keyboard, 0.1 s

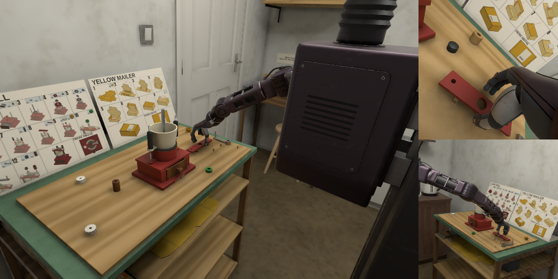R -17 483 981, 0 100 0, -83 0 56, 44, tips 12 11 104, 20 67 105, 5 69 105, -8 33 56, -18 33 50. Base. Camera 523, 2 43 90, 100 -5 0

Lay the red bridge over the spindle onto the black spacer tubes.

> f2 x8 thumb 0 2 0 index 0 -2 0 middle 0 -2 0
